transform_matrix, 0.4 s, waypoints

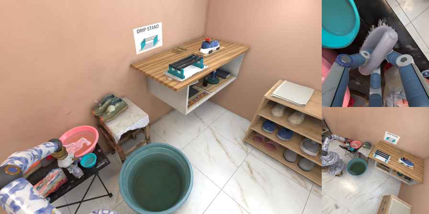R 426 389 501, 1 1 -100, -92 39 -1, 2, tips 0 -9 147, 8 5 147, -6 4 148. Base. Camera 32 -282 1409, 75 15 -64, 16 -99 -5
matrix: -0.391 -0.920 0.013 0.426 -0.920 0.391 0.006 0.389 -0.010 -0.009 -1.000 0.501; gripper: 0.002; thumb: 0.000 -0.009 0.147; index: 0.008 0.005 0.147; middle: -0.006 0.004 0.148
base: 0.000 0.000 0.000

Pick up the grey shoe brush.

matrix: -0.443 -0.896 0.009 0.425 -0.896 0.443 0.005 0.389 -0.009 -0.006 -1.000 0.564; gripper: 0.025; thumb: 0.000 0.016 0.130; index: -0.023 -0.013 0.120; middle: 0.025 -0.015 0.119
